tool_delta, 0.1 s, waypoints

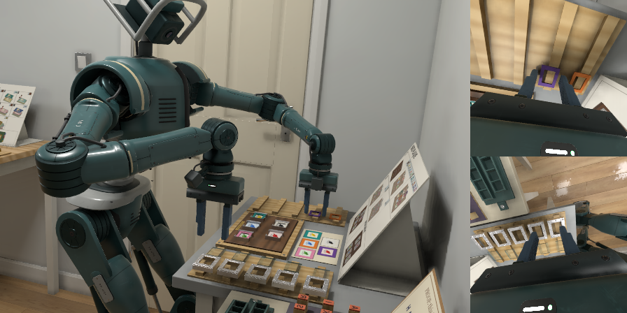R -24 372 910, -1 100 -1, -96 0 29, 43. L 274 456 1329, 0 100 0, 95 0 -30, 43. Base. Camera 1282, 1 22 98, 100 -6 0

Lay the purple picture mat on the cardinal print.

R499500500500499501500 L500500500499499500485 B501500500
